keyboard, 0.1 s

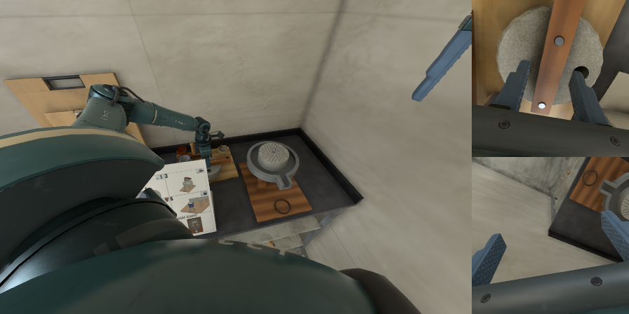R 294 84 171, 0 100 0, -77 0 63, 110. L -141 570 539, 0 100 1, 27 0 -96, 46. Base. Head 39 45. Camera 656, 0 71 71, 100 0 0

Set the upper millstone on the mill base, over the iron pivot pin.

L> f5
